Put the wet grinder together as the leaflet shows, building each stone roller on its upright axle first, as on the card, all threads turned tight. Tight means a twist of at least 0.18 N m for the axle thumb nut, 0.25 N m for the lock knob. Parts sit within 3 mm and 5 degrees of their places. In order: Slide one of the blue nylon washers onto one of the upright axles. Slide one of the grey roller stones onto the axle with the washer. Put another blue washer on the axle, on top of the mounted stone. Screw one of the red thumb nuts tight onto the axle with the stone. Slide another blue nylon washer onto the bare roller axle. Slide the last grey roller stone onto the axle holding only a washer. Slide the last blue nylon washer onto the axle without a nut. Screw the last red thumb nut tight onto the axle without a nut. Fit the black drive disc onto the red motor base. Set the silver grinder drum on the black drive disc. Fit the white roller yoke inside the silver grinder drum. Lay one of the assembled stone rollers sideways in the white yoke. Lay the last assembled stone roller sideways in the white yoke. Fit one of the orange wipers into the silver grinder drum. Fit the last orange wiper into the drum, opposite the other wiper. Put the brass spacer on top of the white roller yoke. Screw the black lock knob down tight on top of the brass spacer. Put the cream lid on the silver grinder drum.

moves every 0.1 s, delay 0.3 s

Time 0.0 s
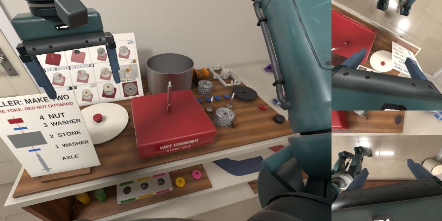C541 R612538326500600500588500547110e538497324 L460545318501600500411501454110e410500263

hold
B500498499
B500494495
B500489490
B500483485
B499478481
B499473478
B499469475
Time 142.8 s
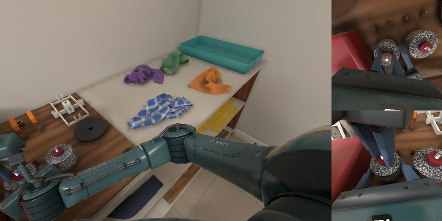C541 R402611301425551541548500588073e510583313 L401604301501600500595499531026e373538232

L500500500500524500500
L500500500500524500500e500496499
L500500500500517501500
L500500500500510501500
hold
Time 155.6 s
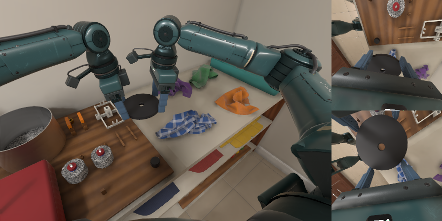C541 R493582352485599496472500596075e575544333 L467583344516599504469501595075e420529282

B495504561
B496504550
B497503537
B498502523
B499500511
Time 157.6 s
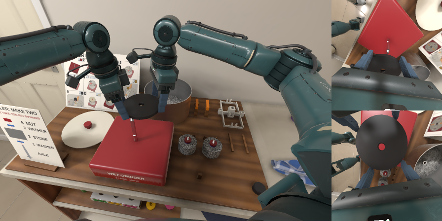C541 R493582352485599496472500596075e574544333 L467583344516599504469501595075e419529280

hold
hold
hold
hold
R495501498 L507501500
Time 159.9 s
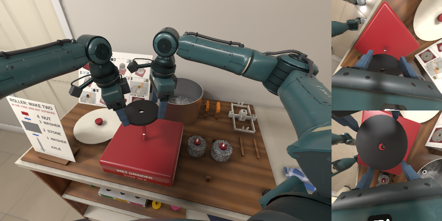C541 R492589352485599496472500596075e572547334 L466590344516599504469501595075e417532279

R496511497 L508511500
R495510497 L507510500
R495508498 L507507501
R495505498 L507505501
R495502498
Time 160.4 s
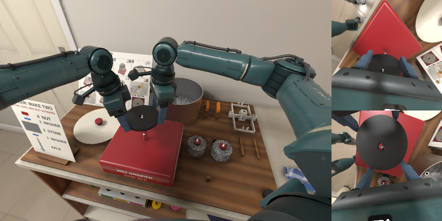C541 R492595352486599496472500596075e572549334 L466596344516599504469501595075e416536279

hold
hold
R494504497 L506504500
R494510497 L507510500
R494519497 L507519500e502507501
R494526498 L506526501
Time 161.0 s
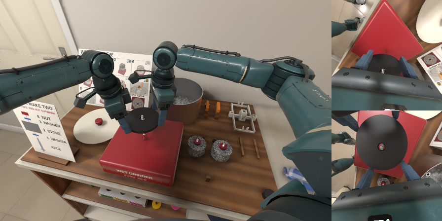C541 R492597352486599496472500596075e572550334 L466598344516599504469501595075e417537279

R494530498 L507530501
R494531498 L506531501
R495531497e499510498 L507532500
R495530497 L507531500
R495526497 L507526500
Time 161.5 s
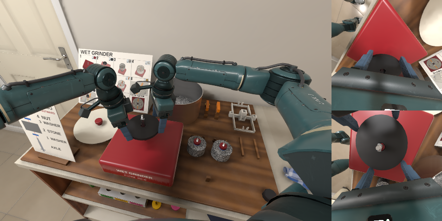C541 R492608352486599496472500596075e572555333 L466608344516599504469501595075e417542280

R494520497 L506520500
R494512497 L507511500
R494505497 L506505500
hold
L506501500501501498500
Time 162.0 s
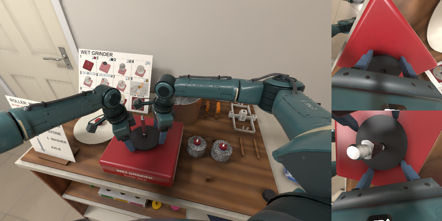C541 R493622352486599496472500596075e572560332 L466623344517599504469501595075e419551280

hold
hold
R494500497499499502521 L507501500501501498521
hold
L505501500
hold
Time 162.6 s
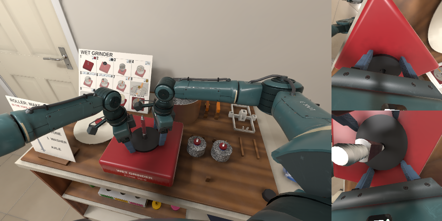C541 R492624352486599496472500596075e572560332 L466624344517599505469501595075e419551280

hold
hold
R501500501 L499500500
R501499501 L499499500
R503495502 L496495499
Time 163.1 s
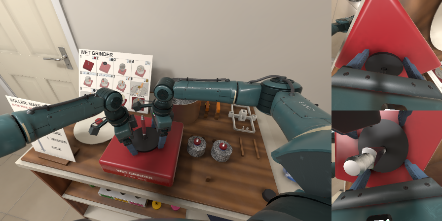C541 R491624351484599495471500596096e571561332 L468624344518598506470500595095e419552280

R506489503501499499500 L493488497500500501500
R513483509501496499500 L486479493501501502500e484483496
R521477517502493498500 L478471489502503503500e475474490
R530475525502491497460 L469466483502504504500
R534475533503490497460 L463464477502503506500
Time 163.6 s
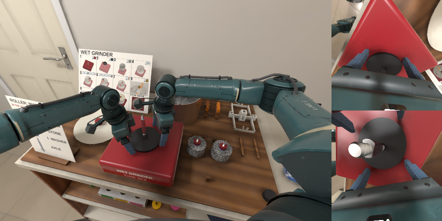C541 R493621352485599496470500595096e572560332 L466621343517598505470500595096e417550279

R538480536502491496460 L459467472502502506500
R540481540502493496460 L457466471502501506500
R540485540502495496460 L456468469502500506500e466473466
R540490540502496497466e506493499 L455469468502498506500
R538496536501497496500 L456471467502497506500
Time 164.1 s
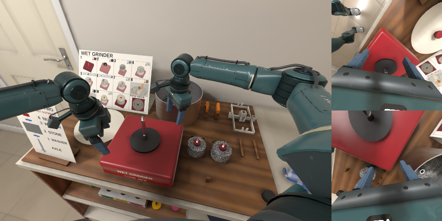C541 R510610368491600497455498589068e579553331 L448605332509599509475493597096e400538270

R533501532501497496500 L456471467503495506500
R523505523500496497500 L456472466503494506500
R513505514 L456472466504493506500
R506503506501499499500 L456472466504491505500e481489450
L456472465505489505500e484491447
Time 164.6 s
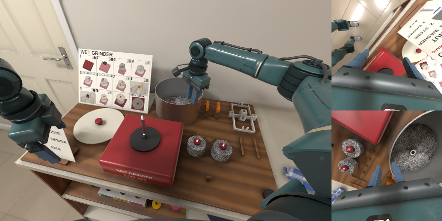C541 R529605387497600499449500586030e581549331 L425587315498599515471485594096e383525249

L456472464506488505500
L457472464507487505500
L458472464507485504500
L458473464508483503500
R500500501 L461475465509483503500
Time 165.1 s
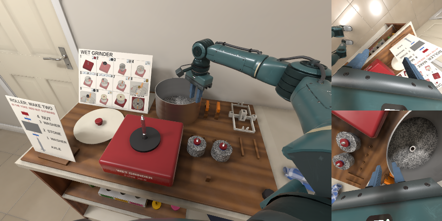C541 R532607389498600499447500585030e580549331 L402572296485596523457473586096e373521222

L466478469508485502500
L474483476506488501500
L484490486504493501500
L493496494502497501500
hold
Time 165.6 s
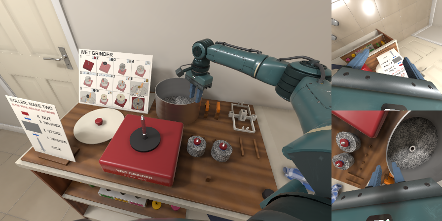C541 R532607389498600499447500585030e580549331 L383559278473591532437459565096e372528195

L499499500
hold
L500500500
hold
hold
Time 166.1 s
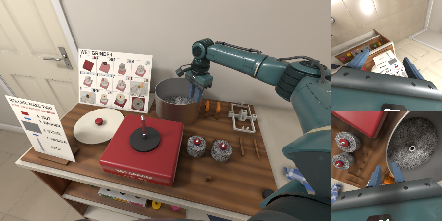C541 R532607389498600499447500585030e580549331 L380557275471590533434456562096e372530190

hold
R500504500500500499500
R500510501
R500519501500500499500
R500527501
R500532500
R500533500
R500531500
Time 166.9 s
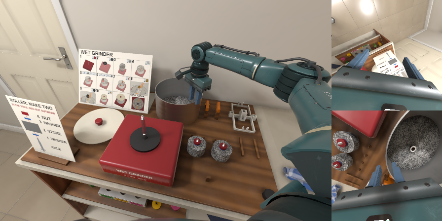C541 R531611390499600499447500585030e579551331 L380558276471590533434457562096e373530190

R500526500
R501517500
R500509500
R500504500
hold
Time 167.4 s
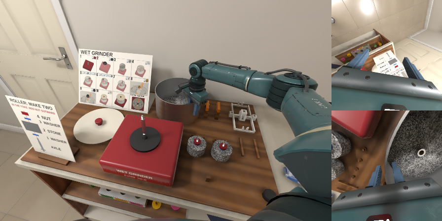C541 R531627390500600499447501585030e577557331 L380558276471590533434457562096e372530190

hold
R500500500500499500470
hold
hold
hold
